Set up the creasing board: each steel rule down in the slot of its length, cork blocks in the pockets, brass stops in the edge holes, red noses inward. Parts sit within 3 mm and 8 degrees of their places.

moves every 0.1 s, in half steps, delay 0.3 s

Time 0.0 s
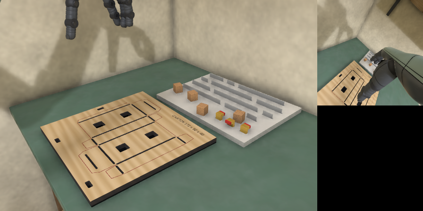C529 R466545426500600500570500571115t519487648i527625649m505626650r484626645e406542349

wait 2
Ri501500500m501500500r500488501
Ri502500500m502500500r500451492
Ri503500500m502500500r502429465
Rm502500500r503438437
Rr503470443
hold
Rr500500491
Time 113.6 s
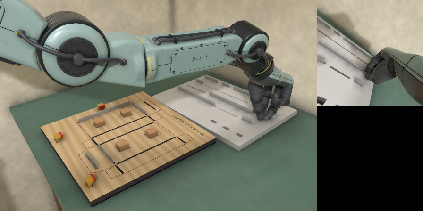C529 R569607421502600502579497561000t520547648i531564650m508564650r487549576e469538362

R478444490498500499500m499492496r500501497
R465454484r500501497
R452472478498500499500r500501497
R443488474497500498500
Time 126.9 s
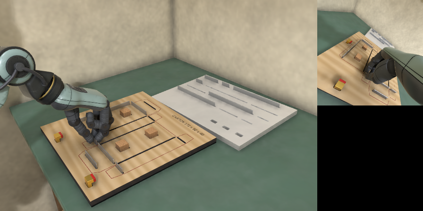C529 R459606403504600503583495556000t519547649i531564650m508565649r487552567e384582318

Rt500492500i500509500m500507500r500498503
Rt501490500i500510500m500507500r500497507
Rt501489500i500506500r500497508
R500500500t501491500r500498508
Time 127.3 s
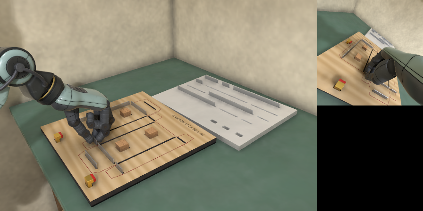C529 R459606403504600503583495556001t519546648i530566650m508567650r487552567e384582318

R500484500t501493501r500499505
R502466501r500500504
R519456518t500503501
R537456535t500505500
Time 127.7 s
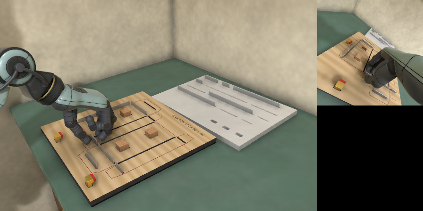C529 R459606403504600503583495556018t519537648i530574650m508574650r487549576e384582318

R530474527t499506500
R512490511
hold
R497498498
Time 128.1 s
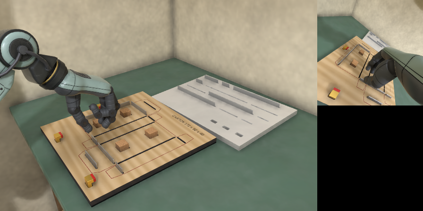C529 R463598406504600503583495556019t520536649i530574650m508574650r487548580e390583325

hold
hold
R501502503
hold
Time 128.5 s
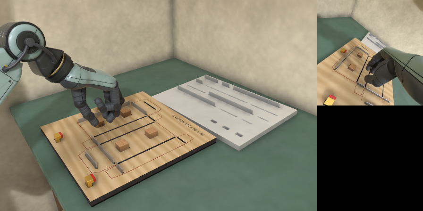C529 R464596408504600503583495556016t519539649i530574650m508574650r487549580e392583327

hold
hold
R500502500 B508500500
B521500500
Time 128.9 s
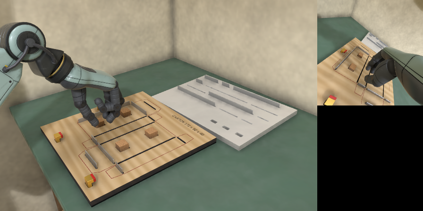C529 R464597408504600503583495556016t519539649i530574650m508574650r487549580e392583327

B532500500
B535500501
B530500501
B517500500
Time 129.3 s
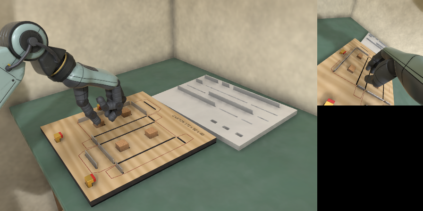C529 R466596410504600503583495556016t519539649i530574650m508574650r487549580e395583330

hold
hold
hold
hold
